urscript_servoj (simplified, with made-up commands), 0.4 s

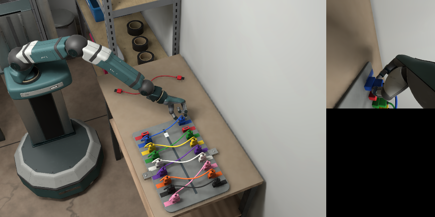R joints -54 60 68 -5 -48, 540 630 45, 64 11 -76, -1 99 12, 12, tips 13 25 124, 16 59 126, 7 45 63. Torso joints 563. Base. Camera 1537 120 1434, -60 25 -76, 38 92 0
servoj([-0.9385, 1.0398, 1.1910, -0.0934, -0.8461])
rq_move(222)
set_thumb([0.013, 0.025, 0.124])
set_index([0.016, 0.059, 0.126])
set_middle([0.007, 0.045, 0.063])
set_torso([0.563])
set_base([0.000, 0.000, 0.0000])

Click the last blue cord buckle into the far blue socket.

servoj([-0.9357, 1.0305, 1.2126, -0.0960, -0.8483])
rq_move(255)
set_thumb([0.014, 0.024, 0.124])
set_index([0.016, 0.060, 0.126])
set_base([0.000, 0.000, -0.0006])
